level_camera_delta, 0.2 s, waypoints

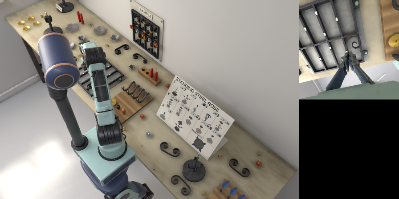R -376 1391 1222, 0 100 -1, 67 -1 -74, 2. Base. Camera 1468, 0 80 60, 100 0 0

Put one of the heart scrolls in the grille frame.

R499519502500500500498 B500500500
